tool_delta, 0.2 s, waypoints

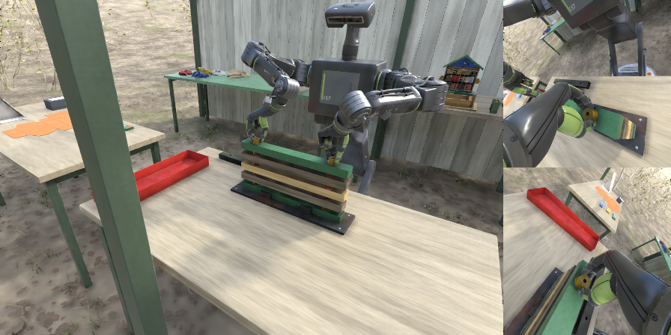R 21 384 1001, 0 100 1, -85 0 53, 19, tips 14 30 124, 24 64 126, 6 63 125, -10 43 56, -22 42 51. L 264 384 823, 0 100 0, 15 0 -99, 19, tips 15 -30 124, 24 -63 125, 6 -66 125, -10 -43 56, -22 -42 51. Base. Camera 1399, 0 45 89, 100 0 0

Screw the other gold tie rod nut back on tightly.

R504500500500500519485t503507498i499495498m500497498r500500500l501499501 L500502502500501519485t498494498i499503499m500504499r500500500l500500500 B500500500
